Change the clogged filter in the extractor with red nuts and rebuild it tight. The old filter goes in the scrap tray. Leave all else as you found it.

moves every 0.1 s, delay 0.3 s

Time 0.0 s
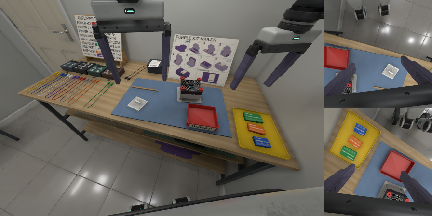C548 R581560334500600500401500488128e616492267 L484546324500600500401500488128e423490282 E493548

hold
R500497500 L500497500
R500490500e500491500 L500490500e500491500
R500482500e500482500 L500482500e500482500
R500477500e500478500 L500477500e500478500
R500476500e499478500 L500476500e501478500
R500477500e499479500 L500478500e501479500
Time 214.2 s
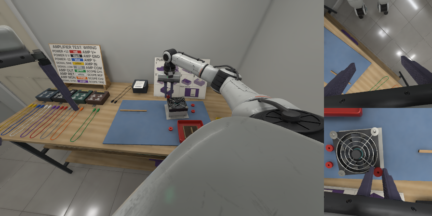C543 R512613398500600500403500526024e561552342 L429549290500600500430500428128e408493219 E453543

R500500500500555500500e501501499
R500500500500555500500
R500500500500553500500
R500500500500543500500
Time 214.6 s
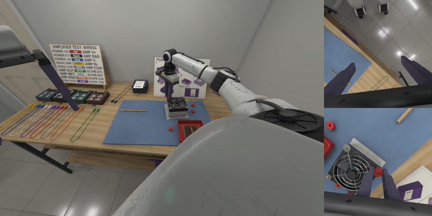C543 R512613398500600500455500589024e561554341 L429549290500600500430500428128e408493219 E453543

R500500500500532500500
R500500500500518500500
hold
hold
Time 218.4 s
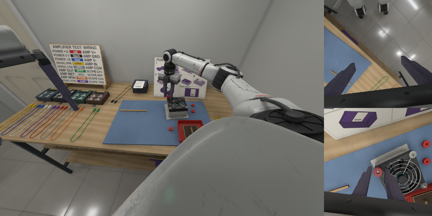C543 R511613397500600500591500459035e562550342 L429549290500600500430500428128e407493219 E453543

R500500500500468500500
R500500500500483500500
hold
hold
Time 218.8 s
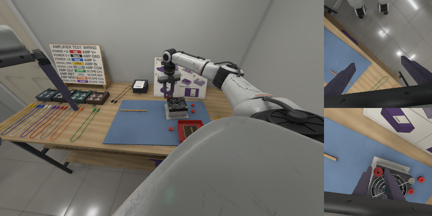C543 R511613398500600500594500534035e562548342 L429548290500600500430500428128e408493219 E453543

R500500500500500501466
hold
hold
hold
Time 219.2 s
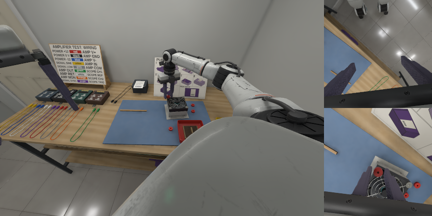C543 R511613398500600500592500538035e562548342 L429548290500600500430500428128e408493219 E453543

hold
hold
R500500500500502500500
R500500500500512500500
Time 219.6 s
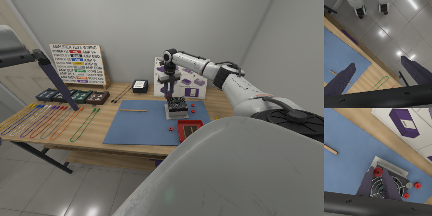C543 R512613398499600500592501538024e562548342 L429548290500600500430500428128e408493219 E453543

R500500500500525500500
R500500500500539500500
R500500500500550500500
R500500500500554500500
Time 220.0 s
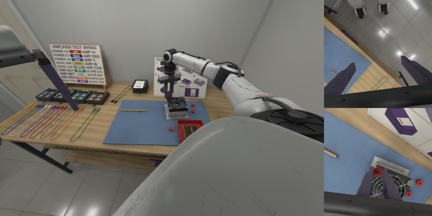C543 R512613398500600500597500526024e562549342 L429548290500600500430500428128e408493219 E453543

R500500500500554500500e499499501
R500500500500555500500
R500500500499555500500
R500500500499555500500
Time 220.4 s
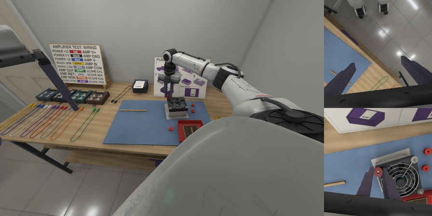C543 R512613398500600500588500453024e562550342 L429548290500600500430500428128e408493219 E453543

R500500500500555500500
R500500500500555500500
R500500500499555500500e499499500
R500500500499554500500
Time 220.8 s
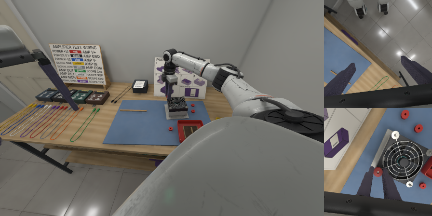C543 R511613398500600500525500403024e562550342 L429548290500600500430500428128e408493219 E453543

R500500500500554500500
R500500500500555500500
R500500500500555500500
R500500500500555500500
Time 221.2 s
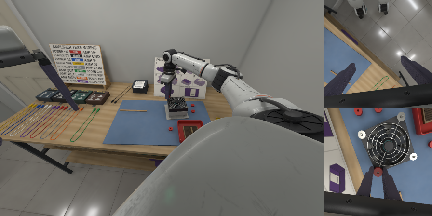C543 R511613398500600500445500416024e562551342 L429549290500600500430500428128e408493219 E453543

R500500500500555500500e500500500
R500500500500555500500
R500500500500555500500
R500500500500555501500
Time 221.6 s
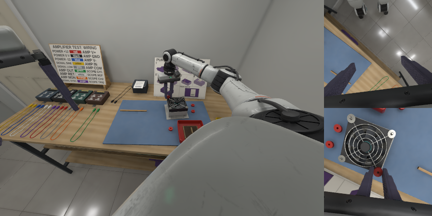C543 R511613398500600500401500485024e561552341 L429549290500600500430500428128e407493219 E453543

R500500500500555501500
R500500500500555500500e500500500
R500500500500554500500
R500500500500554500500
